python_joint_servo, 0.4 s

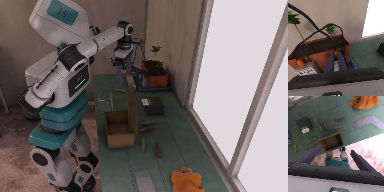R joints 140 -2 -101 69 -39 98 -110, 367 64 431, 0 0 -100, 0 -100 0, 128. L joints 50 114 -112 93 -94 -37 15, 308 731 117, 87 31 -38, 34 -94 -1, 14. Torso joints 375. Base. Camera 750 -995 1052, -21 81 -54, 96 28 6
right.servo_j([2.442, -0.040, -1.764, 1.199, -0.683, 1.705, -1.927])
right.gripper.move(0.128)
left.servo_j([0.869, 1.990, -1.951, 1.625, -1.637, -0.653, 0.266])
left.gripper.move(0.014)
torso.move(0.375)
base.move(0.000, 0.000, 0.000)

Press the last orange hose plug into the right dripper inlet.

right.servo_j([2.441, -0.041, -1.764, 1.199, -0.684, 1.704, -1.927])
left.servo_j([0.869, 1.992, -1.951, 1.627, -1.637, -0.655, 0.266])
left.gripper.move(0.027)
